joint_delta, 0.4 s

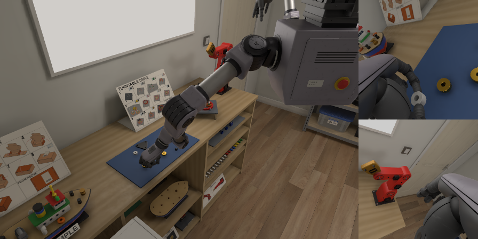R joints 78 -23 73 161 115 -172, 622 38 644, 0 0 -100, 100 0 0, 96, tips 15 -12 123, 26 105 124, 5 106 125, -16 106 122, -40 102 103. L joints -57 50 97 7 -63 143, 61 629 49, 0 0 -100, 34 -94 0, 7, tips 15 -30 108, 22 -60 109, 5 -44 64, -12 -41 57, -27 -39 52. Torso joints 762. Base. Camera -810 491 891, 84 -1 -54, -1 -100 0

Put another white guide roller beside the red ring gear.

R501501498501499500500 L502499500500499498493t501494498i500506497m500499499r500499499l500499499 B537469500
